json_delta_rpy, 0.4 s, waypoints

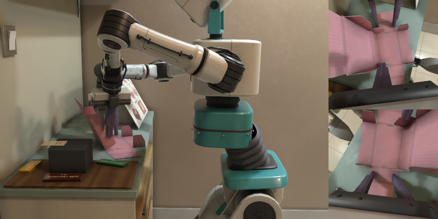R 493 -189 15, -8 15 -99, 89 46 0, 64. L 437 -9 66, 13 -23 -97, -88 -47 -1, 0. Base. Camera 104 1290 412, 10 -98 -19, -99 -10 1

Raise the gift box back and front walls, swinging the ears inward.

{"right": {"position": {"x": 0.7, "y": 0.6, "z": -11.1}, "rotation": {"roll": 0.3, "pitch": 0.2, "yaw": -0.3}}, "left": {"position": {"x": -3.7, "y": -1.6, "z": -5.4}, "rotation": {"roll": 0.2, "pitch": 0.8, "yaw": 0.0}}}
